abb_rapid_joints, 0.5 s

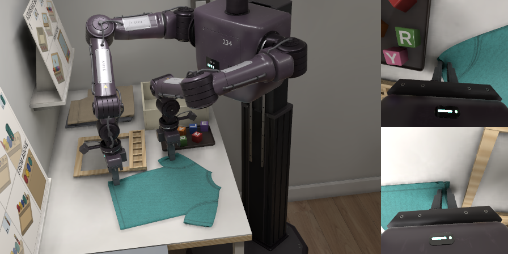R joints 98 29 -128 92 -55 5 0, 489 -171 14, 0 0 -100, -46 -89 0, 12. L joints 85 -17 -113 93 -69 -6 -8, 264 -135 15, 0 -1 -100, 47 88 -1, 12. Torso joints 734. Base. Camera 1279 1072 1096, -58 -63 -52, -71 70 -5
T_ROB_R: MoveAbsJ [97.8,29.3,-128.2,92.3,-55.2,5.3,-0.3], vmax, fine, tool0;
T_ROB_R: g_MoveTo 11.6;
T_ROB_L: MoveAbsJ [85.1,-17.1,-112.7,93.1,-68.6,-6.1,-7.9], vmax, fine, tool0;
T_ROB_L: g_MoveTo 11.6;
Set_torso [733.6];
Set_base [0.0,0.0,0.0];

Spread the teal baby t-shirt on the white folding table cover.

T_ROB_R: MoveAbsJ [97.4,28.6,-128.0,91.6,-55.2,5.2,-0.1], vmax, fine, tool0;
T_ROB_R: g_MoveTo 4.7;
T_ROB_L: MoveAbsJ [85.2,-16.5,-113.2,93.6,-68.5,-6.6,-8.0], vmax, fine, tool0;
T_ROB_L: g_MoveTo 4.7;
Set_base [0.0,0.1,0.0];
